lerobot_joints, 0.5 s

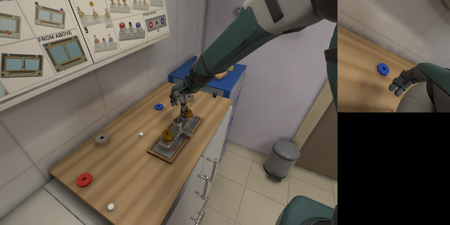R joints 33 25 110 7 0, 550 -297 125, 2 -1 -100, 84 -54 2, 64, tips 23 3 125, 24 82 126, 7 83 126. Torso joints 582. Base. Camera 268 228 553, 43 -67 -61, -85 -52 -2
{"j1.pos": 32.7, "j2.pos": 25.4, "j3.pos": 109.8, "j4.pos": 6.7, "j5.pos": -0.1, "grip.pos": 67, "thumb_x.pos": 23.4, "thumb_y.pos": 3.1, "thumb_z.pos": 124.5, "index_x.pos": 24.0, "index_y.pos": 82.4, "index_z.pos": 125.7, "middle_x.pos": 6.7, "middle_y.pos": 82.5, "middle_z.pos": 125.6, "t1.pos": 581.5, "forward.pos": 0.0, "left.pos": 0.0, "turn_left.pos": 0.0}

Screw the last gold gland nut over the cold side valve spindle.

{"j1.pos": 35.6, "j2.pos": 26.7, "j3.pos": 107.6, "j4.pos": 7.1, "j5.pos": 0.0, "grip.pos": 55, "thumb_x.pos": 15.0, "thumb_y.pos": 15.3, "thumb_z.pos": 124.3, "index_x.pos": 23.8, "index_y.pos": 83.1, "index_z.pos": 125.4, "middle_x.pos": 6.6, "middle_y.pos": 82.7, "middle_z.pos": 125.7, "t1.pos": 581.4, "forward.pos": 0.2, "left.pos": 0.0, "turn_left.pos": 0.0}
